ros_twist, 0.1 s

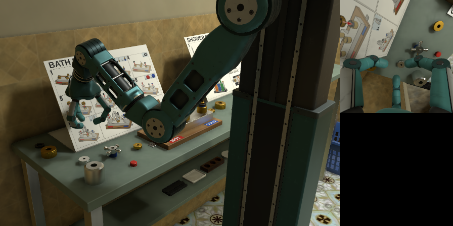R 182 -461 98, 0 0 -100, 13 99 0, 40, tips 0 -28 136, 24 14 136, -24 14 136. Base. Camera 687 370 526, -67 -64 -38, -69 72 1

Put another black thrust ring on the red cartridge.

twist: {linear: {x: 0.000, y: 0.000, z: 0.000}, angular: {x: 0.00, y: 0.00, z: 0.00}}
gripper: {position: 0.039}
thumb: {thumb_x: 0.000, thumb_y: 0.000, thumb_z: 0.000}
index: {index_x: 0.000, index_y: 0.000, index_z: 0.000}
middle: {middle_x: 0.000, middle_y: 0.000, middle_z: 0.000}
cmd_vel: {linear: {x: 0.190, y: 0.000}, angular: {z: 0.01}}
